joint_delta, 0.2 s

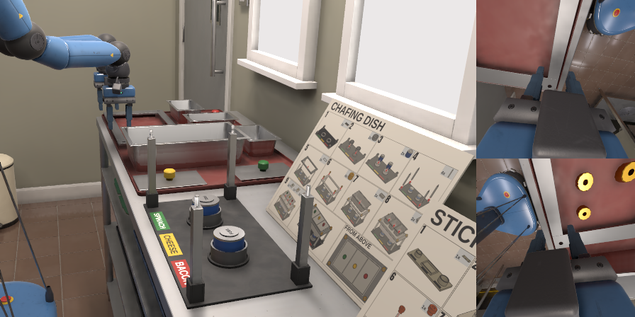R joints -38 25 61 0 -87 -52, 476 91 65, -1 -1 -100, 100 0 -1, 46. L joints 20 10 83 0 -93 -110, 474 361 63, 0 -1 -100, -100 -1 0, 46. Torso joints 816. Base. Camera 277 -1476 490, 34 88 -32, 94 -35 4

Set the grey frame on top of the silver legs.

R500500488501516501500 L500500489499513501500
